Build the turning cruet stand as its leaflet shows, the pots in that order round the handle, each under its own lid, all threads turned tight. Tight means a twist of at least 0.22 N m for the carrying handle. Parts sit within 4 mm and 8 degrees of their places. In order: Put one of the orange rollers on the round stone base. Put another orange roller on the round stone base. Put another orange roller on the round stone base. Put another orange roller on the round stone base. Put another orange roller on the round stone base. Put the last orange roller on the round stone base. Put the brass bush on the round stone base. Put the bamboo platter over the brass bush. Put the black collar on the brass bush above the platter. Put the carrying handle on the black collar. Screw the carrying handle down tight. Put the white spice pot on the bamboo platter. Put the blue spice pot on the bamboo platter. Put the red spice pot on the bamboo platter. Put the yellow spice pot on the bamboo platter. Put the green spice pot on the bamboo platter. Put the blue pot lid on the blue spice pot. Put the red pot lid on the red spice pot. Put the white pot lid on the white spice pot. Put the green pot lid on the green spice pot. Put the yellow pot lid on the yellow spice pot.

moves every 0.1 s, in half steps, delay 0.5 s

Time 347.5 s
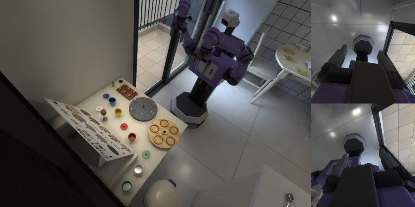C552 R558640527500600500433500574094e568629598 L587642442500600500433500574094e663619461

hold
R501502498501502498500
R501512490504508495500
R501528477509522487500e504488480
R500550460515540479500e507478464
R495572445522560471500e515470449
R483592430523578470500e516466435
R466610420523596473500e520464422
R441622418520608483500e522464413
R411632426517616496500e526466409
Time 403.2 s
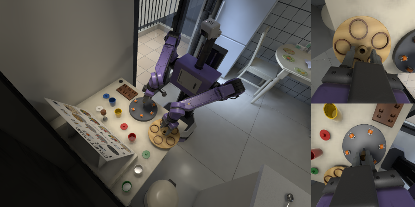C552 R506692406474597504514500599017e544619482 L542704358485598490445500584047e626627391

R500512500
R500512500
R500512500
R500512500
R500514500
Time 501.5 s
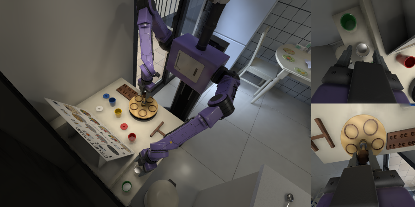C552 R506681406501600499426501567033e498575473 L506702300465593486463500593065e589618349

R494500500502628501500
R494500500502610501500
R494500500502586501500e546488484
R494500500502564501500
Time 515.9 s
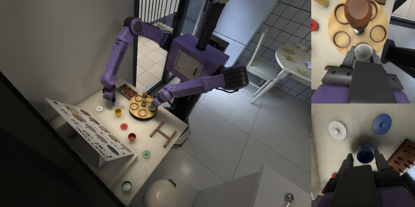C552 R449713411500600499511501599065e480599463 L522698401470593523562500579047e592588363

R501502498500500500490
R501498498500500500490 L500496500
R504484498500498500490 L500466500
R512466495500492500500e505478515 L497438495498498499500
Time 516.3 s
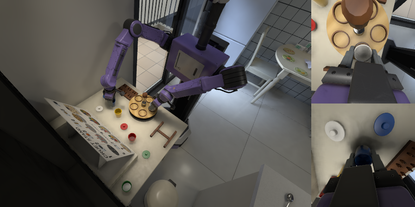C552 R449715411500600499511501599048e480601462 L522700401470593524562500579059e591589363

R540440484500472500500 L483428467498492499500
R574422472500450500500 L465440436498482496506
R607418458500428500500 L444464399497472495500
R627424448500416500500 L430488373497466492500
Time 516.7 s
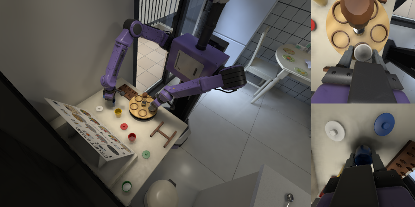C552 R450715411500600500510500599048e480600462 L522699401470593523562500578059e592588363

R639436443502406501500e537458497 L421506358497462492500
R643446441500402500500 L418518353497460492500
R647456442500400500500 L418526353497460492500e451560487
R647466442500400500500 L417532354495460490500e444568491
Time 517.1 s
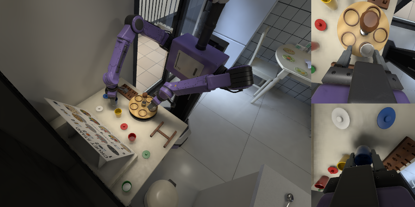C552 R458705408500600499490501599048e484593465 L518689393470593520556500583065e597587361

R645484442500402500500 L420542357494460492500
R636502446500408500500 L425552367495462493500
R605522458501430498500 L444554396495470496500
R569534472501454498500 L462552430497480497500
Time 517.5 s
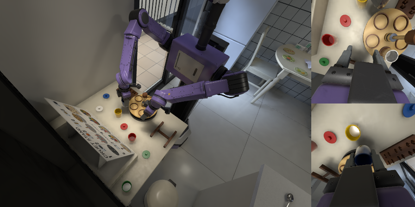C552 R480696399500600499443501582048e489587464 L506691371472595513538499592065e592594359

R536530486 L480536465
hold
L495508496
hold
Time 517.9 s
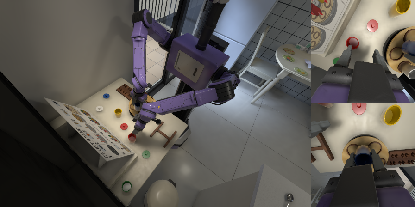C552 R501695391500600500411500545048e494588457 L495698350474596506519499598065e583606358

hold
hold
R500502497499500502500 L498522499
R500504497 L498542499
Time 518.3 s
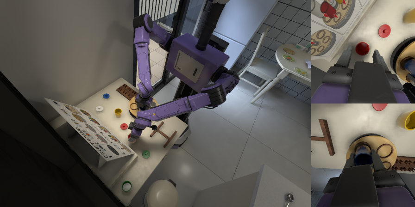C552 R505698390500600500407500536048e495590454 L492703346475597504515499599065e580611358

R500506497 L500560500
R500508497 L500560500
R501510498 L500548500
R500512500e493510496 L500532500
R502512501
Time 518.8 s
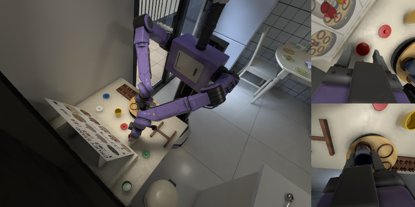C552 R505698389500600500407500536048e495590454 L492704346474597504515500599065e579613358

R500510500500500500511 L500506500499498502460
L500502500499498502460
R500504500 L500500500500500500460
L500500500500500500490
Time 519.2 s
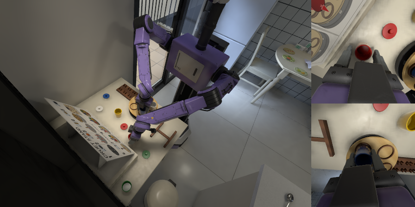C552 R506700389500600499407500536048e495591453 L492713346474597504515500599065e577618358

R500496500 L502498501500500500490
R500466500 L502484504500500500490
R496436502500504500500 L505464512
R472424502502520494500 L521436537
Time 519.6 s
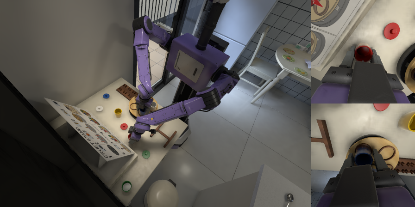C552 R506701389500600499407500536059e494592452 L492714346474596504514500599048e577618358

R448434505505538491500 L536420560e533414505
R449458504505536491500 L534432556e539434494
R465480504505524494500 L520458538e535478480
R484492500 Le529516469
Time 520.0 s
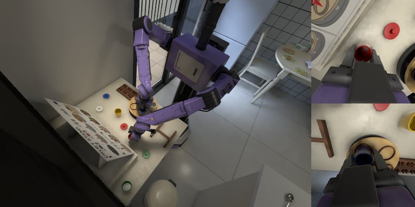C552 R505699389500600500407500536059e494590454 L492713346474596504514500599048e577616359

R480500499504516498506 L514484515e532516466
R445508500507540492500 L540464540e545476478
R407516504512568486500 L568440569e559432493
R379526506514586481500 L590426591e570404508
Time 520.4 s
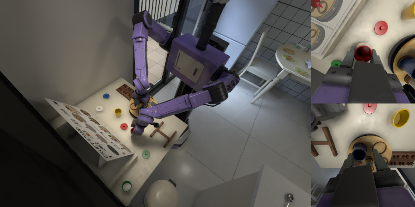C552 R499690390503600501414502550059e492588458 L496703353474596503514501599048e582606358

R367534507515596479500 L603424602e577398518
R364546504515596479500 L611430607e577402527
R377554502514588483500 L610438611e572408536
R406556501510568488500 L604444621e560416547
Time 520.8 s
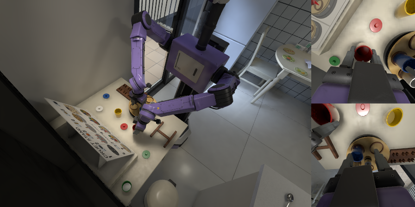C552 R494690389506600503421503561065e490591458 L500699357474596504514500599048e589604355

R441548502507544492500 L585454634e536424560
R469532502 L558468647e503434574
L523486654e462448586
L487510653e425470596
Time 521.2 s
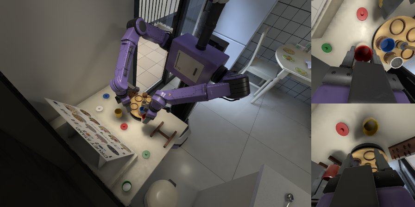C552 R474695389520598506460503592065e484602456 L514688372473596503514501599048e600588358

L461538643e397494601
L447570623e382518597
L449590596e387538579
L463588561e409540559
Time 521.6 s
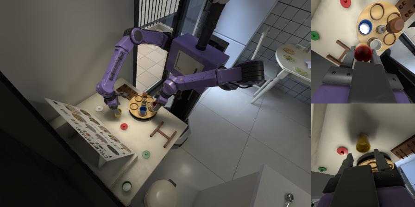C552 R465702389526597504484500599065e481610454 L526680393473596503514500599048e603577369

L480570533e439532540
L493542515e466518524
L498522506
hold
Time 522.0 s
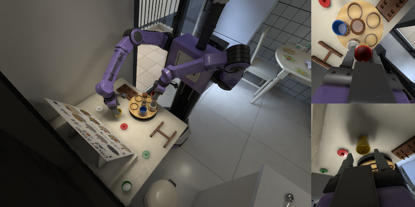C552 R464703389525597504484500599065e481610454 L520686414475597503514501599048e586578383

hold
hold
R500500500
R500508500 L500500500
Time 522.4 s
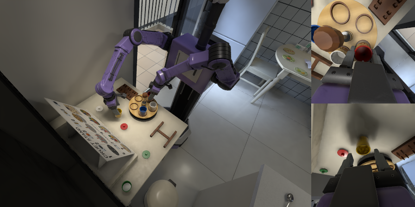C552 R464703389525597504484500599065e481610454 L516697419474597504514500599048e578582388

R497528500500502500500 L498504499
R497548500 L497506500
R497558500 L497508500
R500556500 L497510500
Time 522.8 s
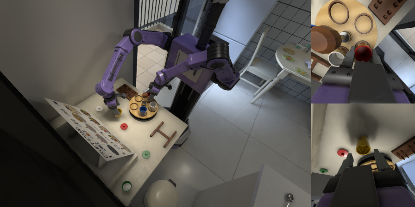C552 R464703389525597504484500599065e481610454 L516697420474597504514500599048e578582388

R500542500 L500512500
R500526500 L500512500
L500512500500500503500
R500506500500500500460 L500510500500500503511
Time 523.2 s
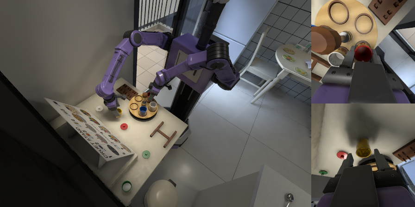C552 R464708389526597504485500599065e481613453 L516698420474597504514500599048e577582388

R500502500500500500460
R500500500500500500460 L500502500500500500500
R501500498500500500490
R502494501500500500490 L500488500
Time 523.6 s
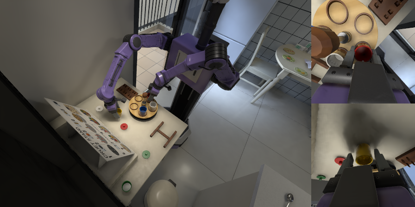C552 R464714389526597504485500599065e481617452 L516700420474596504514500599048e576583389

R502478501500500500490 L500456500
R509454508500502500500 L506428490500498500500
R527424523500506500500e499426538 L520414464499494504500
R550406543500512500500 L537418432498490506506e591454449
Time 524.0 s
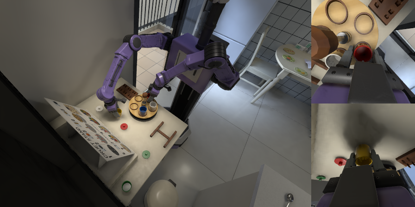C552 R464714389526597504485500599047e481617452 L516701420473596504514500599059e576583390

R574406567501516498500 L553434395497484510500e605454448
R594420587501520498500 L563452369495480512500
R607442600501524498500 L563466351497476513500
R614462606501526498500 L559476340495474515500
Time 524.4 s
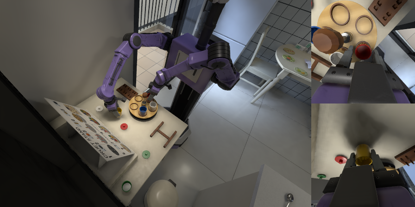C552 R465709390525597503486500599047e481612454 L516693418473596503513500599059e582579387

R616484608501526498500 L553484334495472515500e598486463
R604504597501524498500 L544490329494472516500e585496465
R578520575501518498500 L534496326494470516500
R549528547501512498500 L521500323496470517500
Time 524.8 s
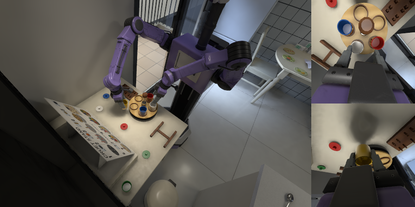C552 R477696402525597500496501600047e483593466 L525684400467594499504503600065e598572379

R524522524 L507502321496470517500
L492506319493468518500
L479508319493468518500e488526465
L467510321493468518500e472534462
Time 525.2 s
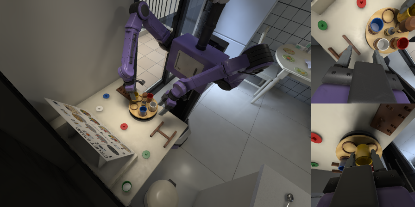C552 R492695417525597497509501600047e488581476 L533681375460591492489504599065e613571373

L454512323493468518500e461544456
L443516327493470518500
L429518334493470518500
L417522339493470518500
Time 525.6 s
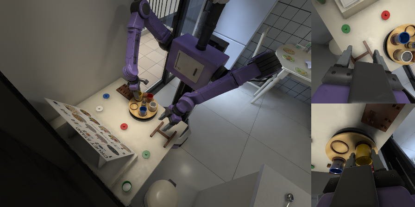C552 R495698420526597497511500599047e489581476 L533682348454587483473505596065e616574368

L408524347493470518500
L398528354493472518500e424604456
L390532361493474518500
L385540370493474518500
